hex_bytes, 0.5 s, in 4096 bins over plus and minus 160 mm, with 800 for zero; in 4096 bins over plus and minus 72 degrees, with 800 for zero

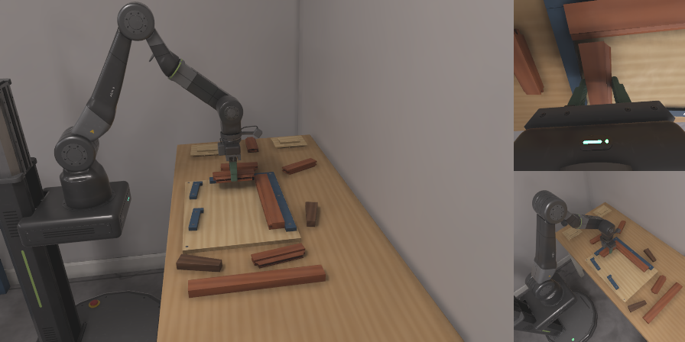R -97 595 1246, 0 100 0, 14 0 -99, 44. Base. Camera 655, -1 43 91, 100 3 0

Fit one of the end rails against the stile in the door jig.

7F57EC8CF800800800BAE800800800
